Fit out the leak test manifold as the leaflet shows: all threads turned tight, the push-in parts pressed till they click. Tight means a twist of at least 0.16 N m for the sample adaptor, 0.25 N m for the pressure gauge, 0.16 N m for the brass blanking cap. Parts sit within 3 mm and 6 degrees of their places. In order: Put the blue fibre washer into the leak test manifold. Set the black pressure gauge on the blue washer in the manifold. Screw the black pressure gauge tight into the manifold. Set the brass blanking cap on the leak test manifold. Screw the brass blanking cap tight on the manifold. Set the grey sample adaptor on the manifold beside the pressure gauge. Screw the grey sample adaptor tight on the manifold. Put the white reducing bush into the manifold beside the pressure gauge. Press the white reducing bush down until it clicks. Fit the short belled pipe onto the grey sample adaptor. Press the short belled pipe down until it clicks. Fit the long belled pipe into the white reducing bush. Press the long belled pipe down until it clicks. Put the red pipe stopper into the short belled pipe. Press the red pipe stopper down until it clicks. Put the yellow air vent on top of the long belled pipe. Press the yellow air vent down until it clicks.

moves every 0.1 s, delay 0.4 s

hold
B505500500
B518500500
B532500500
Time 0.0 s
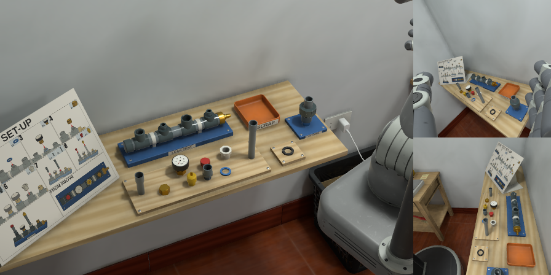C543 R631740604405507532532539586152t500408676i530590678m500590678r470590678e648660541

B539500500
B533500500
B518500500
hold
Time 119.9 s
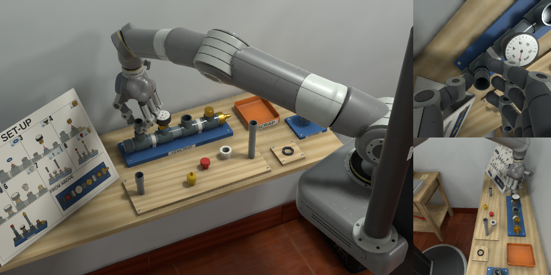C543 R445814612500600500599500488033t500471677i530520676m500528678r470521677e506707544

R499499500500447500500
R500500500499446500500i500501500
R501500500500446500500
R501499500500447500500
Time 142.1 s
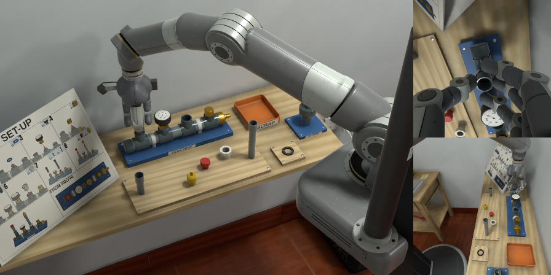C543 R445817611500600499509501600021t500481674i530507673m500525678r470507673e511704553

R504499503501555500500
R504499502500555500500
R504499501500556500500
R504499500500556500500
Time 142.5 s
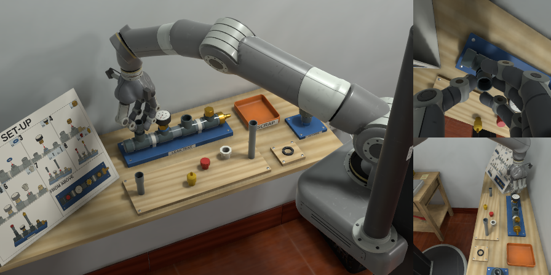C543 R444817612500600500580500560021t500481674i530507673m500525678r470507673e508706548

R504499500500548500500t500520491
R504499499499539500500
R504499499499525500500
hold
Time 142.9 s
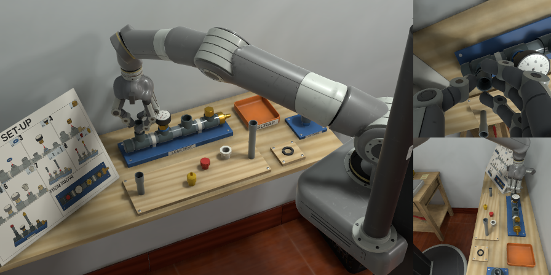C543 R444817613500600501598500481021t500480675i530507673m500525678r470507673e505710544

R503499498
hold
R501499500
hold
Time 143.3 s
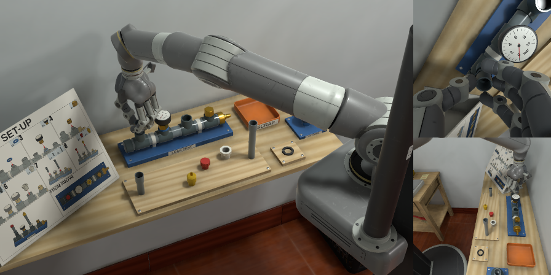C543 R445817613500600500584500446021t500480675i530507673m500525678r470507673e504712542

R501499499
hold
hold
R500499500
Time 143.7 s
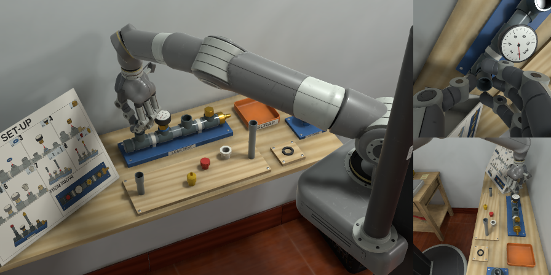C543 R444817613500600500584500446021t500480675i530507673m500525678r470507673e504712542

hold
hold
R501499499t500519492m500477492
R500500500
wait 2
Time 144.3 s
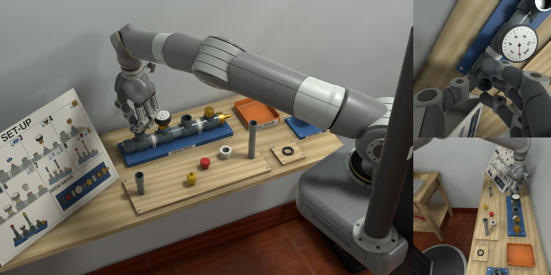C543 R444817613500600500584500446021t500481675i530507673m500525678r470507673e504713543

hold
R502499498t500513495m500483495
R504499497t500504499m500495499
R504499497500497500500t500499500i500501500m500501500r500501500
R503499498500493500500t500499499i500503500m500503500r500503500
R502498499500482500500t500499499i500504500m500505500r500504500
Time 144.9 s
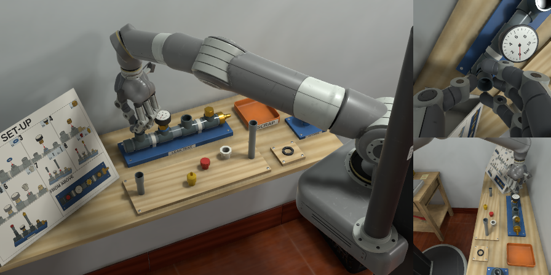C543 R444817613500600500584500446021t500481675i530507673m500525678r470507673e504712543

R501495499500470500500t500499499i500506501m500506500r500506501
R500491499500459500500t500495499i500514503r500514503
R501490500500451500500t500494500i500515504m500501500r500514504
R500492500500448500500i500512503m500497500r500512503
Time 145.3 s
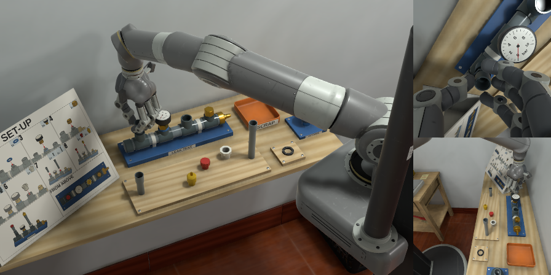C543 R445817613500600500588500453027t500476676i530508673m500527678r470509673e504710543

R500495500500447500500t500498501i500507502r500507502
R500497500500447500500i500504501r500504501
R501499500500447500500
R500500500500448500500
